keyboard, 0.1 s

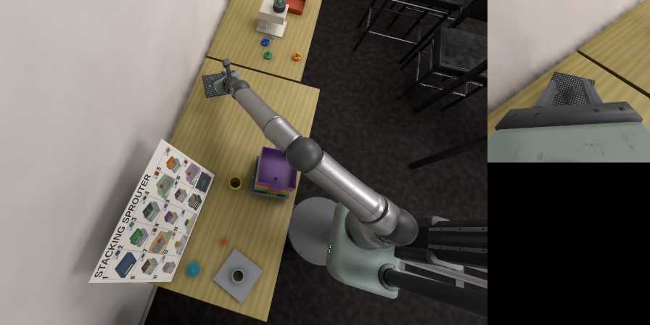R -85 845 654, -45 56 70, 84 0 54, 52. Base. Camera 906, 4 96 29, 100 -4 0

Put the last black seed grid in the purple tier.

> f4
